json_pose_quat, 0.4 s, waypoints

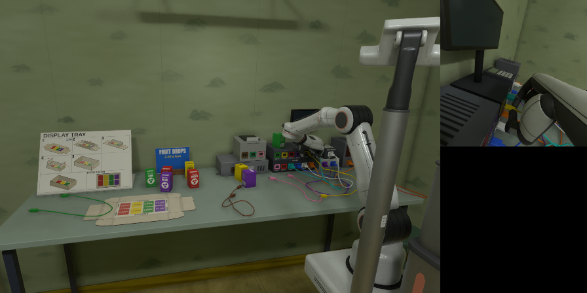R 762 -150 917, 39 -24 -89, -2 -97 25, 0, tips 26 52 153, 26 80 156, 9 64 89, -15 61 79, -31 60 72. Base. Camera -563 670 1391, 94 -21 -27, -21 -98 1
{"arm": {"position": [0.762, -0.150, 0.917], "rotation": [0.127, 0.972, 0.017, 0.200], "gripper": 0.000, "thumb": [0.026, 0.052, 0.153], "index": [0.026, 0.080, 0.156], "middle": [0.009, 0.064, 0.089], "ring": [-0.015, 0.061, 0.079], "little": [-0.031, 0.060, 0.072]}, "base": [0.000, 0.000, 0.000]}

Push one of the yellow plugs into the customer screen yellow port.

{"arm": {"position": [0.764, -0.150, 0.917], "rotation": [0.127, 0.972, 0.015, 0.198], "thumb": [0.030, 0.074, 0.142], "index": [0.032, 0.056, 0.140], "ring": [-0.015, 0.062, 0.079], "little": [-0.031, 0.059, 0.072]}}
